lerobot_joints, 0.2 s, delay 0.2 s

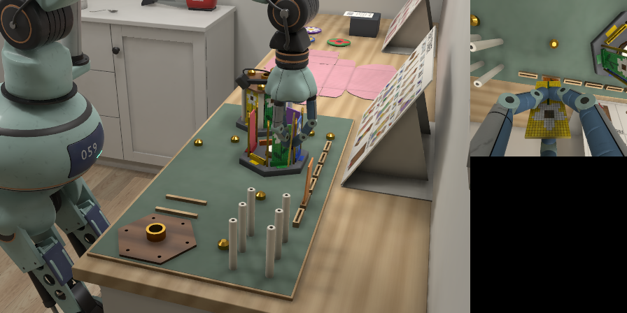R joints 6 35 85 1 52 -76, 558 -54 157, 1 0 -100, 34 94 1, 1, tips 0 -8 146, 6 3 146, -9 5 146. Torso joints 286. Base. Camera 767 -1017 634, -28 84 -46, 95 32 0
{"j1.pos": 5.6, "j2.pos": 35.0, "j3.pos": 84.6, "j4.pos": 1.3, "j5.pos": 52.5, "j6.pos": -76.4, "grip.pos": 1, "thumb_x.pos": 0.0, "thumb_y.pos": -7.6, "thumb_z.pos": 145.9, "index_x.pos": 6.3, "index_y.pos": 2.9, "index_z.pos": 146.1, "middle_x.pos": -9.1, "middle_y.pos": 5.4, "middle_z.pos": 146.5, "t1.pos": 286.3, "forward.pos": 0.0, "left.pos": 0.0, "turn_left.pos": 0.0}

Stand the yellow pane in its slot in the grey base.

{"j1.pos": -0.7, "j2.pos": 23.4, "j3.pos": 95.3, "j4.pos": 1.6, "j5.pos": 53.4, "j6.pos": -87.8, "grip.pos": 0, "thumb_x.pos": 0.0, "thumb_y.pos": -0.5, "thumb_z.pos": 142.4, "index_x.pos": -3.6, "index_y.pos": -1.0, "index_z.pos": 140.8, "middle_x.pos": 2.7, "middle_y.pos": -1.1, "middle_z.pos": 139.9, "t1.pos": 286.3, "forward.pos": -0.1, "left.pos": 0.2, "turn_left.pos": 0.0}
